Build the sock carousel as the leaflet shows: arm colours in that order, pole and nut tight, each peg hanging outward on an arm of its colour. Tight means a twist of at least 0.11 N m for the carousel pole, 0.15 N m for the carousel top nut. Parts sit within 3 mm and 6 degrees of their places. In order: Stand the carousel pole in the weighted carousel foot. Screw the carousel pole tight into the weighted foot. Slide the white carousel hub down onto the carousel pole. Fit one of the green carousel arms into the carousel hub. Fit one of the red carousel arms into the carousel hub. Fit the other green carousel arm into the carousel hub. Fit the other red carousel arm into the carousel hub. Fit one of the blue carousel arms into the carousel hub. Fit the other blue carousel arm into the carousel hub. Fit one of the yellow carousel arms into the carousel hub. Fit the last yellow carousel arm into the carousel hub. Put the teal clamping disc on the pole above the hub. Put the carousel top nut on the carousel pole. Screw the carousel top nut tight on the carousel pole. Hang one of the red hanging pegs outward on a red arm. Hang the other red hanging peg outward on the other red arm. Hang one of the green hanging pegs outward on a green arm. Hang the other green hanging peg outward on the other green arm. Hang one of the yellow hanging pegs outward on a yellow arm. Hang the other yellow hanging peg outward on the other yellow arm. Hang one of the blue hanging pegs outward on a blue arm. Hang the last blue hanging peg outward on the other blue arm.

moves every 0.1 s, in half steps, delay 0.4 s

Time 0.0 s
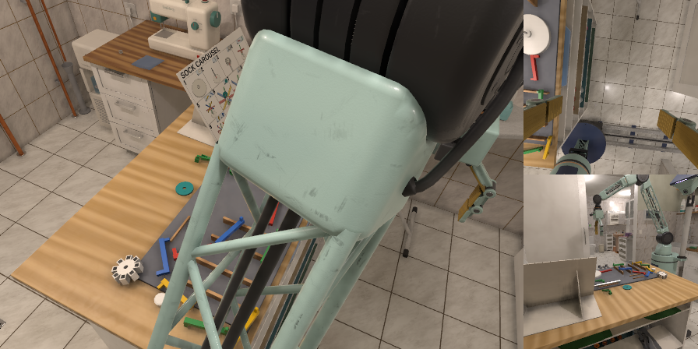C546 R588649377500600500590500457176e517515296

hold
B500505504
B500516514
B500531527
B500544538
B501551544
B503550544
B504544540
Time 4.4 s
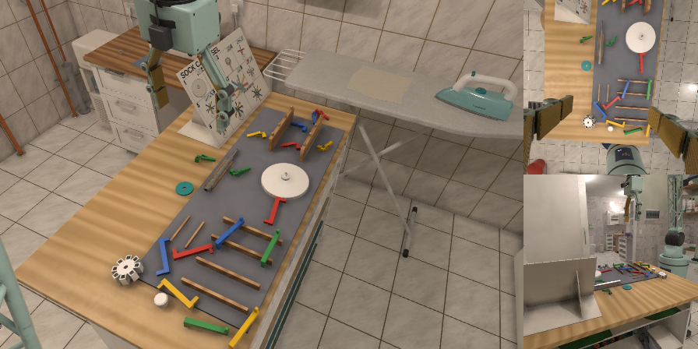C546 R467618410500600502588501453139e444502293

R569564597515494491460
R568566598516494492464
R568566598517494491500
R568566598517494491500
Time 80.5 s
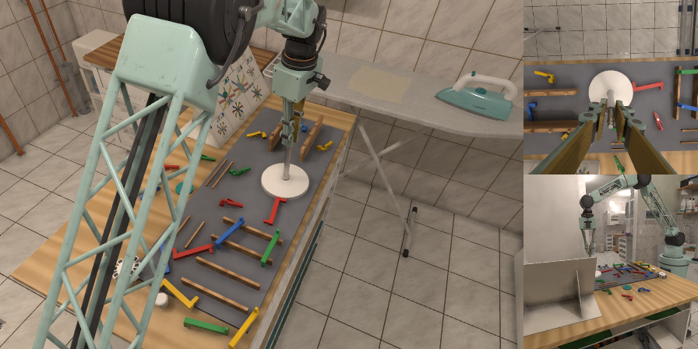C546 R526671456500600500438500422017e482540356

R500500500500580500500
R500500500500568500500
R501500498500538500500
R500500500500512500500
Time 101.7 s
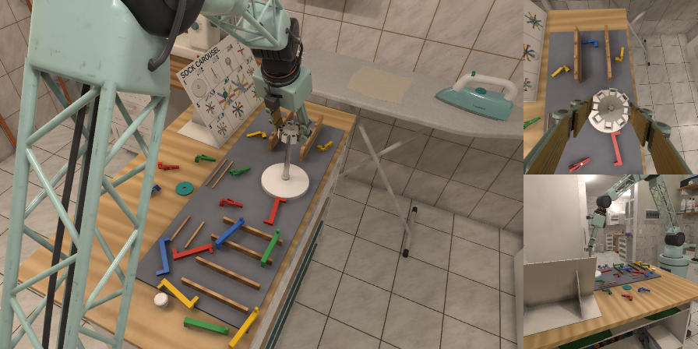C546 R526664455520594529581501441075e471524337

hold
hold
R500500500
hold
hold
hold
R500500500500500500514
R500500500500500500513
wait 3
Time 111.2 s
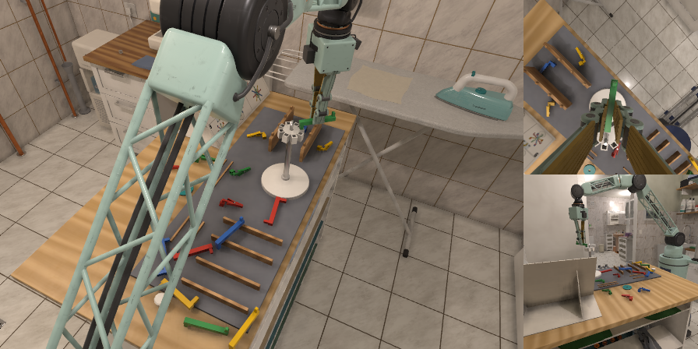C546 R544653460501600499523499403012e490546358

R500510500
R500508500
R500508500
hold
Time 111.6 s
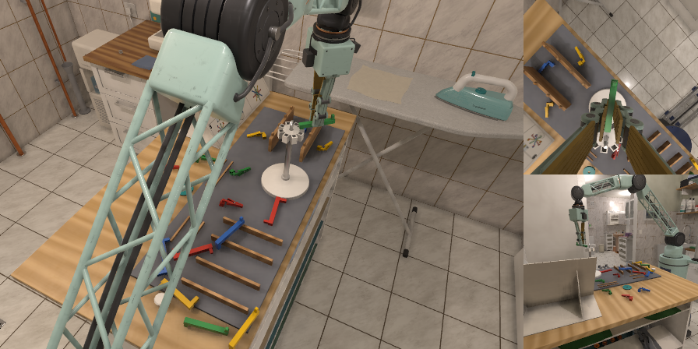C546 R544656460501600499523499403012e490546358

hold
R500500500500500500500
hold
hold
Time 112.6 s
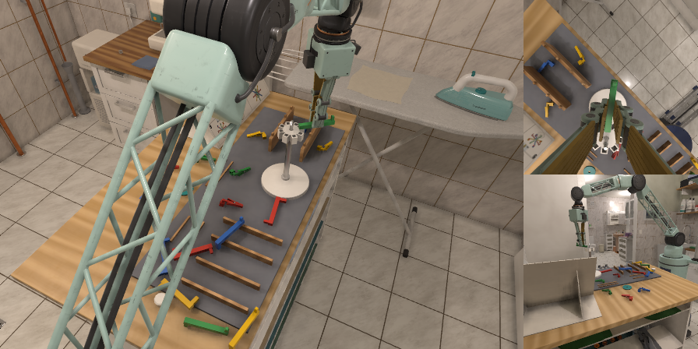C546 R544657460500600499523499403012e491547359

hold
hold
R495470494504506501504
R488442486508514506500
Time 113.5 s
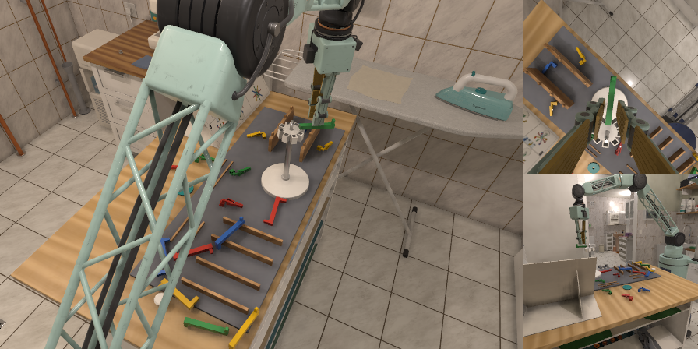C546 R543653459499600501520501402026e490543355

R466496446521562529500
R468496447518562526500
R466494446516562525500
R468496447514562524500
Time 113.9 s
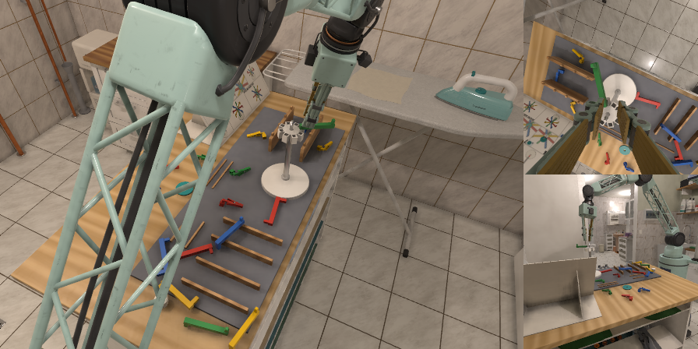C546 R536647449487597523479520404029e488528335

R468498447514562524500
R466496446513562523500
R466496446511562521500
R464500452510560520500
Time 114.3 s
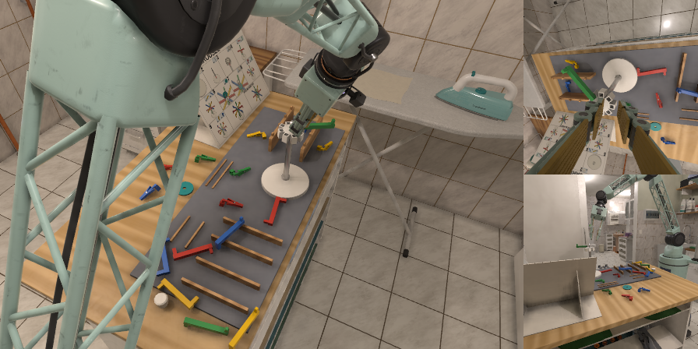C546 R530646439484590542439524425029e481516316

R465506460510558520500
R472516468508548516500
R481522473504536511500
R486528476503528510500
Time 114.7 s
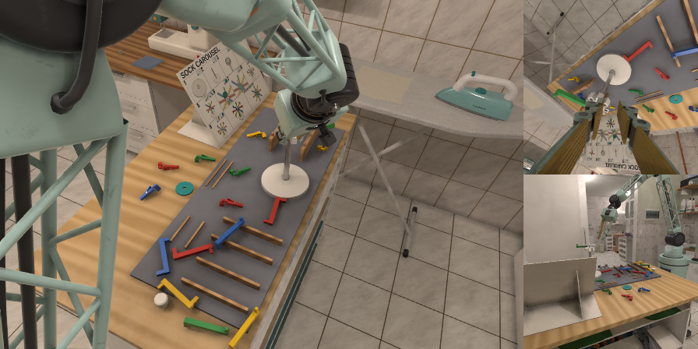C546 R523645427494581558408517465029e470507299

R487532477501524508500
R492542481499518504500
R493550487498512503500
R496556495498508503500
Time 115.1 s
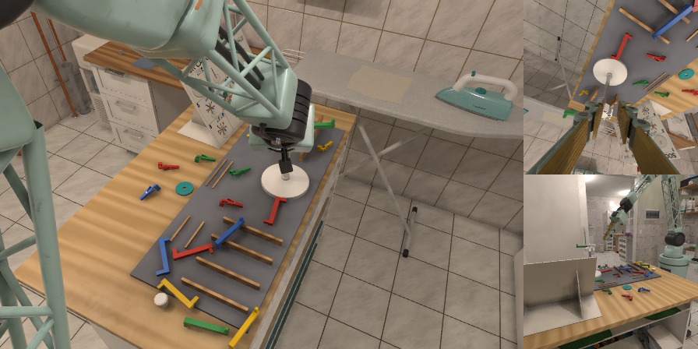C546 R516648418509576564401505509029e461504291

R500556500
R502560507
R503566510
R503574512
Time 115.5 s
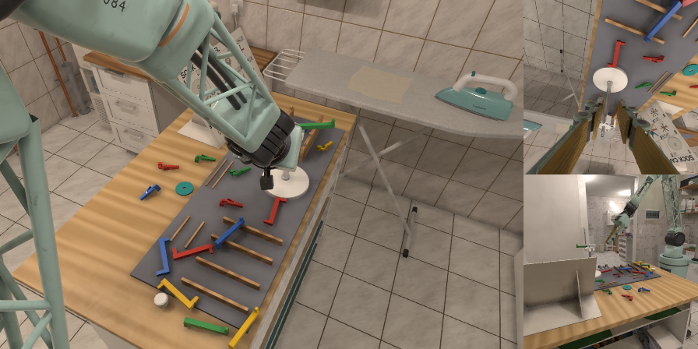C546 R514655415515576563403500523029e460504293

R505590514
R505604516
R505612516
R505614516
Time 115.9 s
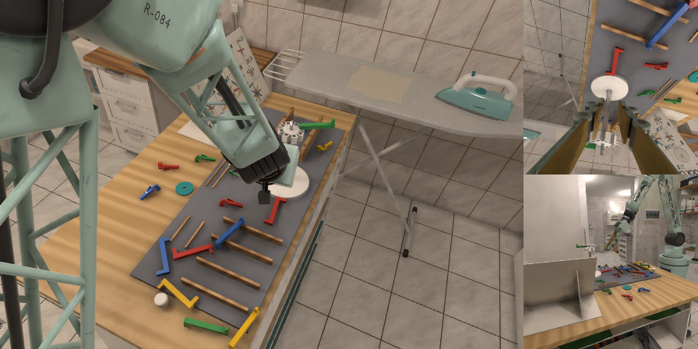C546 R514669415516577562403499525029e466508304

R503592512
R501562508
R500528503
hold
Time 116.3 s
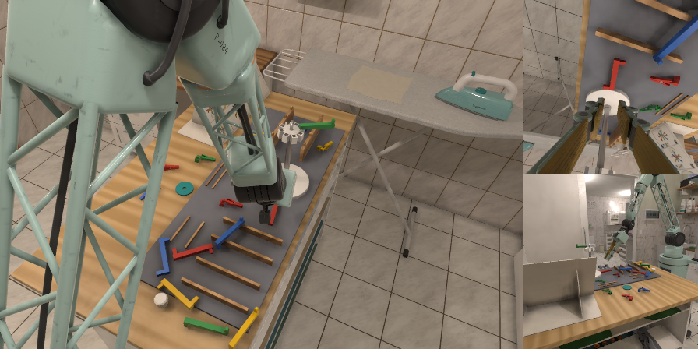C546 R515688418515577562403499525029e478519324

hold
hold
hold
R500516513
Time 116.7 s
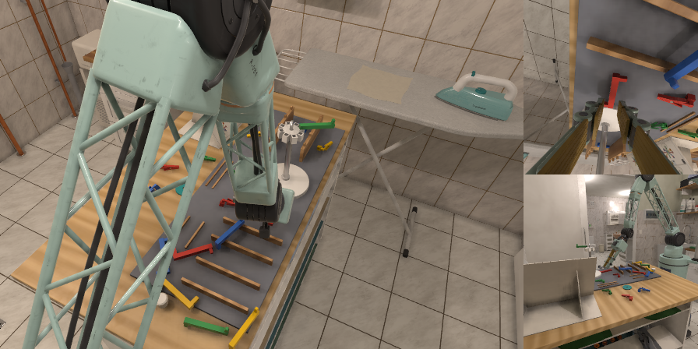C546 R516706421516577562403500525029e485528338

R503530525
R505534529
R504524518
R503512510501500498500
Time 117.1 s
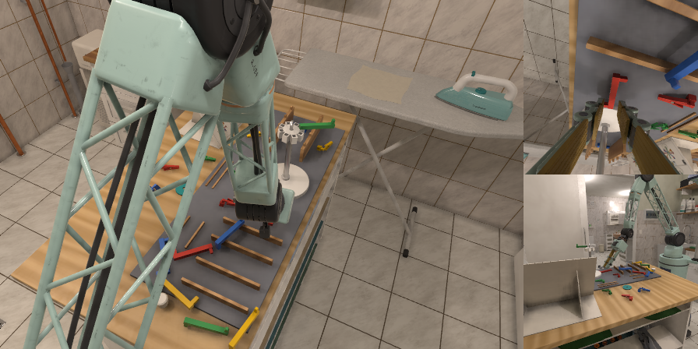C546 R516706421516577562403500525029e485528338

hold
hold
hold
R500502500500500500471
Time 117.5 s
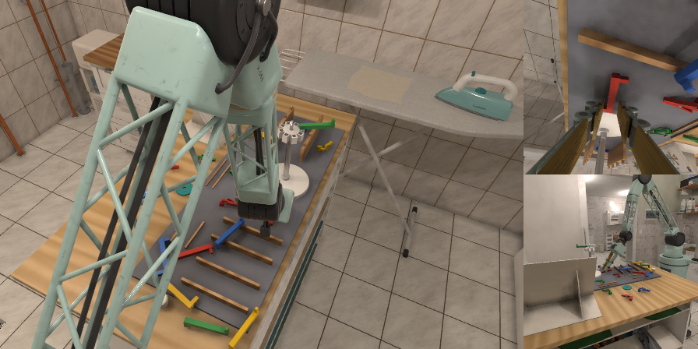C546 R517712426516577562403500525029e487534344

hold
hold
hold
hold
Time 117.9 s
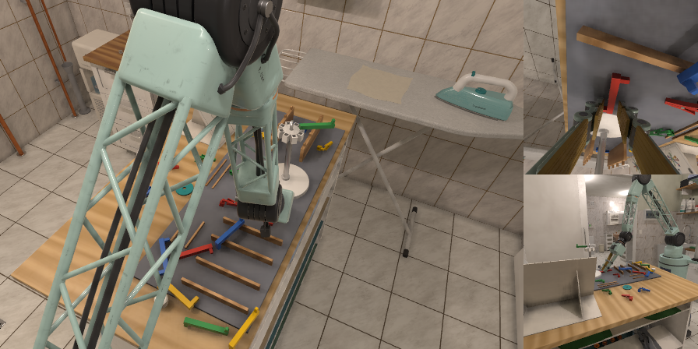C546 R517713426516577562403500525029e487534345

hold
hold
hold
R508462503506504505500
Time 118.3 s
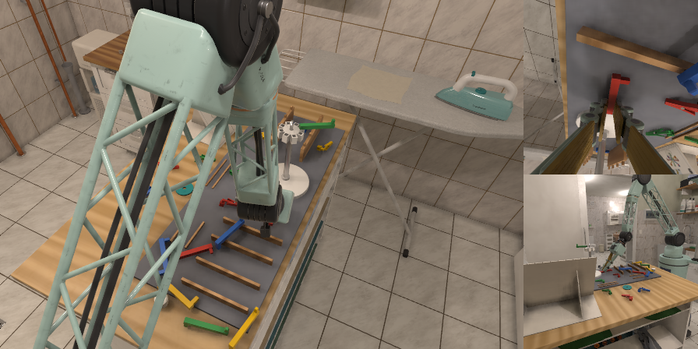C546 R517713426516577562403500525013e488535345

R515430507514508511500
R522420507526512522500
R530440510534514534500
R535444510543514543500
R535440510546512551500
R534442511544508557500
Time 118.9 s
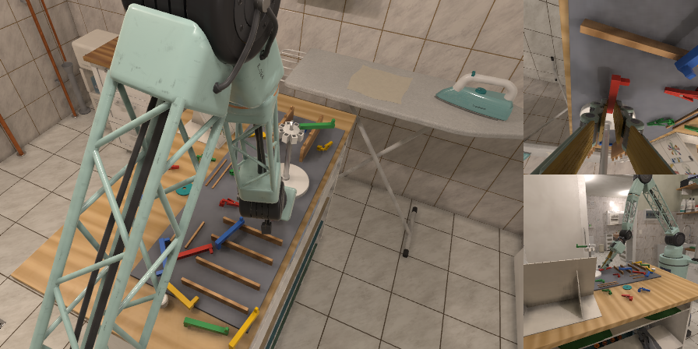C546 R518705427516574565404495528013e487530340

R534442509542502560500
R535444507539496561500
R534444506538490562500
R534444509535482563500
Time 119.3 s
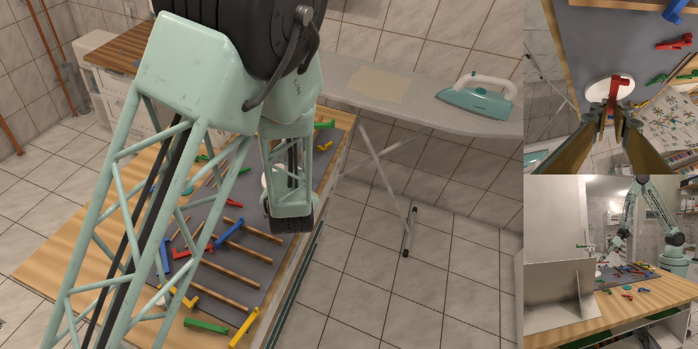C546 R524694429507561579412466534013e498531332

R534444509531474562500
R534444509528466559500
R534444509523458556500
R534446509517452546500
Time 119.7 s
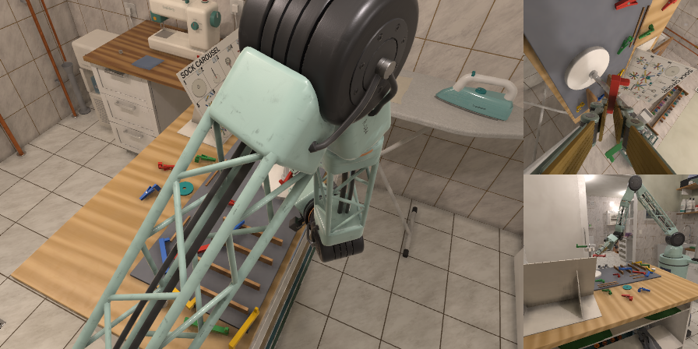C546 R532679431485534593442421519013e517539328

R531448506512450540500
R526454505505450529500
R521460506501450521500
R493474515495454514500
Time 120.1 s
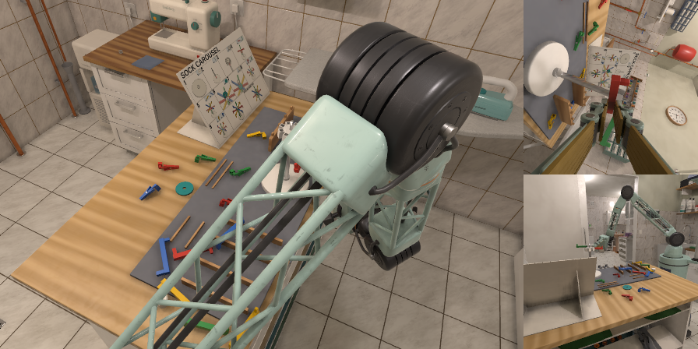C546 R540667433455507589479402497013e537554328

R465490529491462508500
R447500532494474505500
R452508529498484503500
R471508515
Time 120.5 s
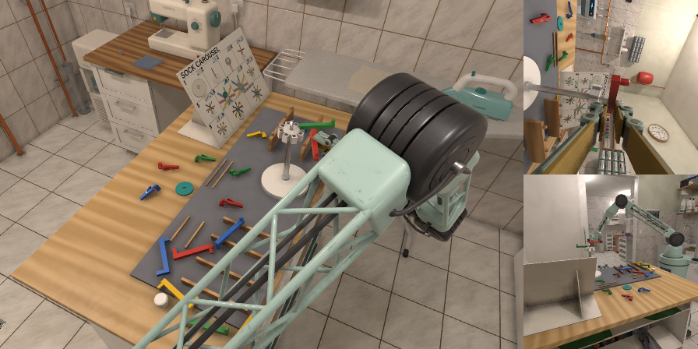C546 R546656434424495565502400494013e547571335

hold
R500498497500500500500
R500500500
hold
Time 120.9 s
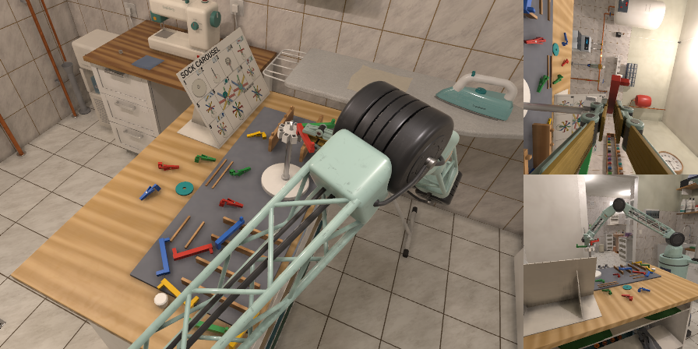C546 R537655440411496546505400501013e545579346

hold
hold
R500500500500502500500
R501502498497506500500
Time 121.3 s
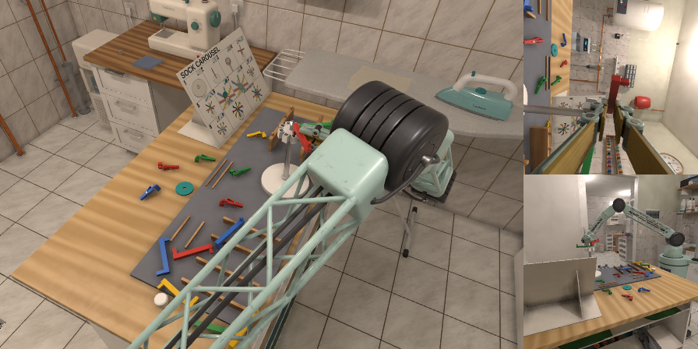C546 R536656441411495546506400501013e545579347

R500504497497508500500
R500504497498510499500
R498504499498508499500
R498506499
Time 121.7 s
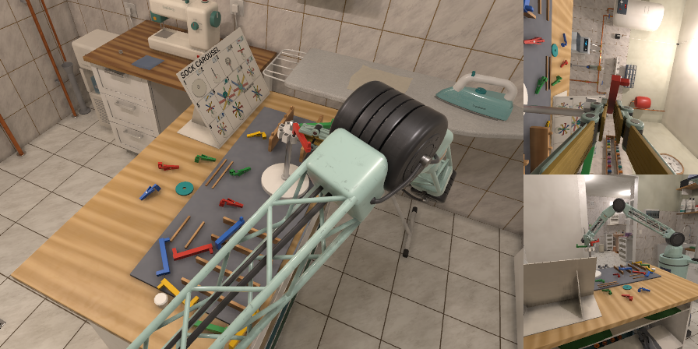C546 R536656441411495545506400501013e545579347

R500510500
R500512500498498499500
R500512500
R500510500
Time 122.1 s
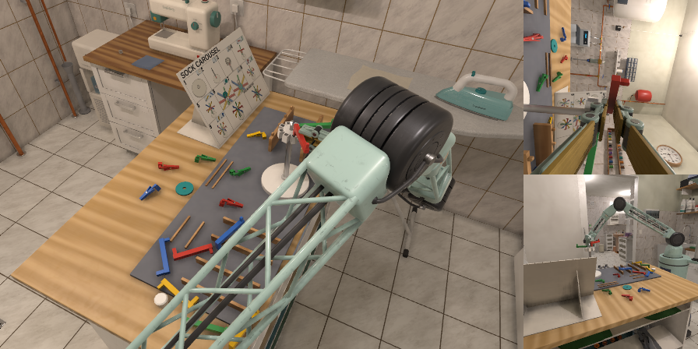C546 R536657440415495552506400501013e544576344

R500510500
R500510500
R500510500
R500510500
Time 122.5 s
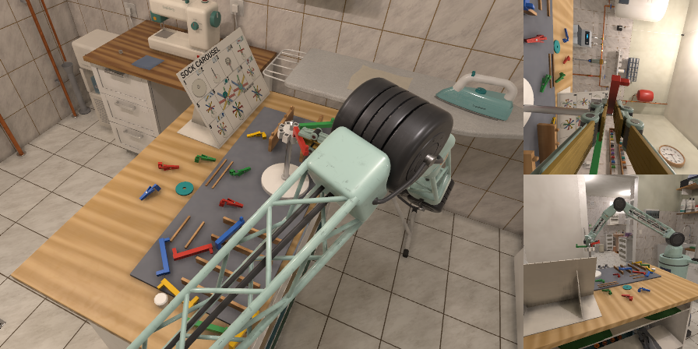C546 R535659440414496551506400502013e545577345

R499510502
R500510500
R500508500
hold
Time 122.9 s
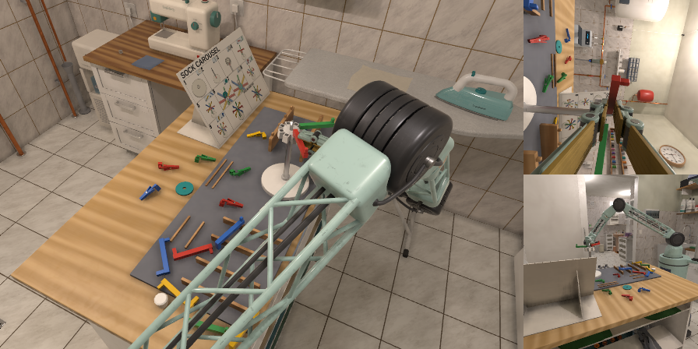C546 R535661440414496551506400502013e545579345

hold
R500500500500500500500
hold
hold
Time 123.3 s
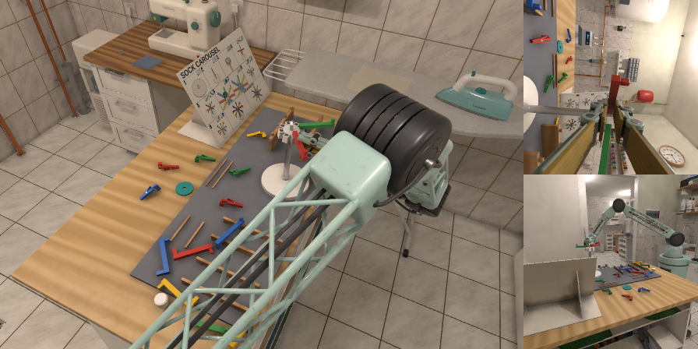C546 R535663440414496551506400501013e546580346

hold
R500500500500500500515
R500500500500500500512
hold
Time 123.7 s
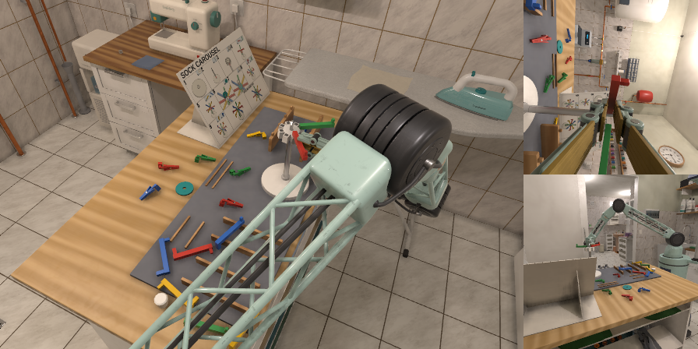C546 R535663440414495551506400501013e546580346

hold
hold
hold
R519504489498500499504
R542506475
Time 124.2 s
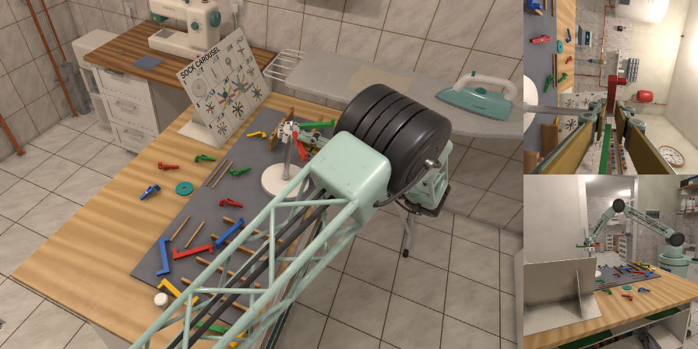C546 R535663440414496551506400501024e546580346

R570506458
R578506449
R547510445503502492500
R504514442508504483500
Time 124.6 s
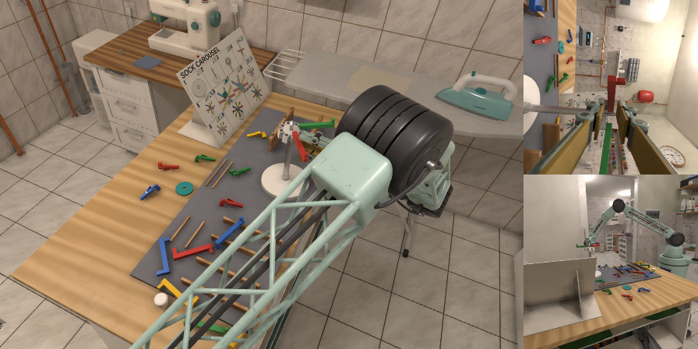C546 R538663439414496551505400502025e547580345

R463518426514504473500
R442530405516500459500
R430532391521494450500
R427534385523486444500
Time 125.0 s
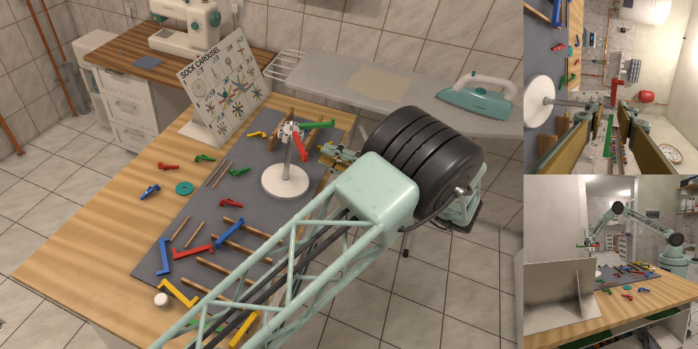C546 R550665428415499552502400500029e554583338

R424536386522478442500
R425536384522472439500
R427536385524466440500
R426534387524460443500
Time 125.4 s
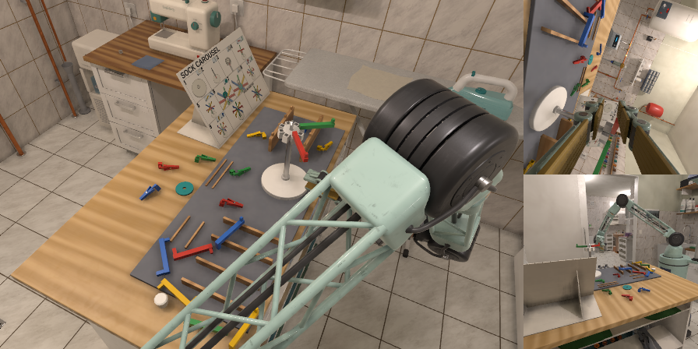C546 R538672407418514556473405484029e550566326

R427534388523454444500
R429532392523450447500
R434532396524446450500
R434532396523444454500
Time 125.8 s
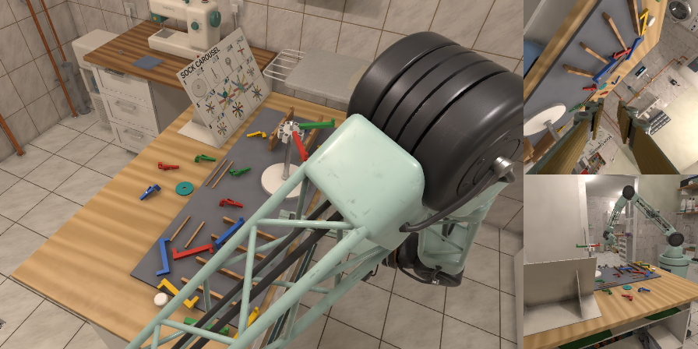C546 R522680382421536549442429459029e539548313

R434530399523442457500
R436530403522440462500
R440530411520442467500
R444532422515448474500
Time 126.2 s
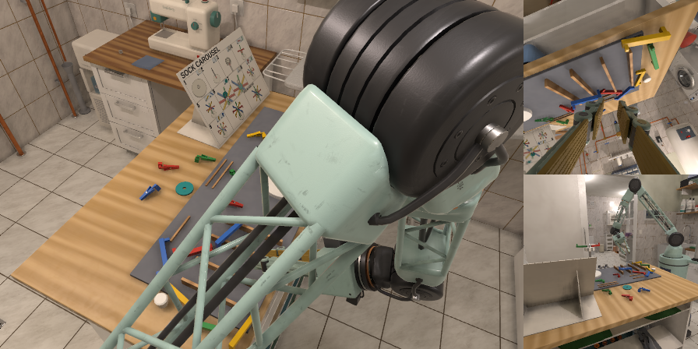C546 R507687359425556535440465428029e527534305

R436548448509460482500
R428564475504474488500
R438564495499486494500
R454546500
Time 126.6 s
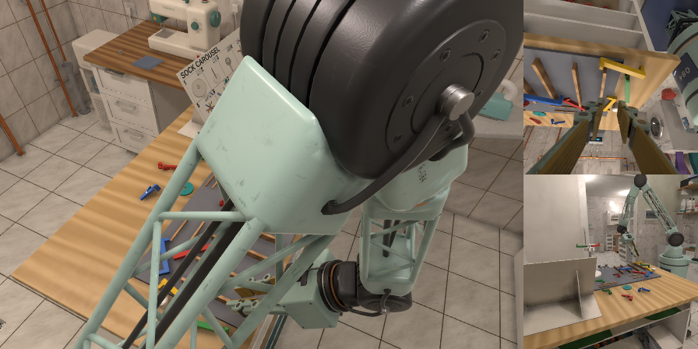C546 R493694338431570520467494406029e516525301

R478524503
hold
hold
R500500500
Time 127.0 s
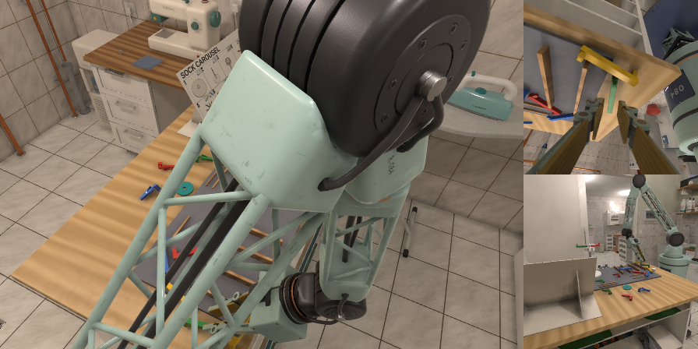C546 R480706334433573512482500402029e516528308

R497502500
R486514502
R475528506500498500500
R472532506
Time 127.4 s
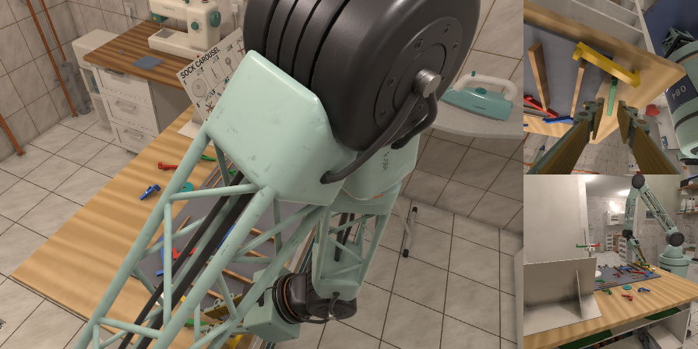C546 R478708334434574512482500402029e516530311

R479524504
R490512500
hold
hold
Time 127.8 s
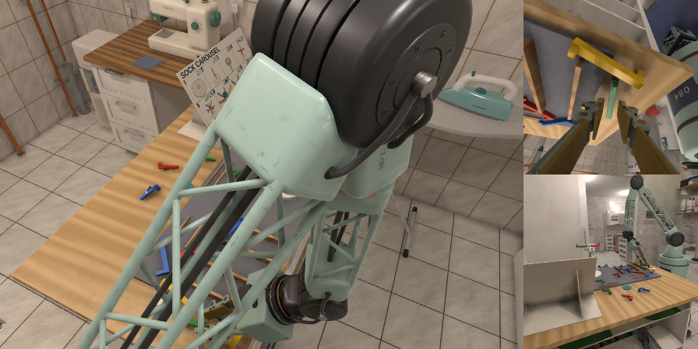C546 R474712335433574511483499401029e518532315

hold
R499500502500500500471
hold
hold
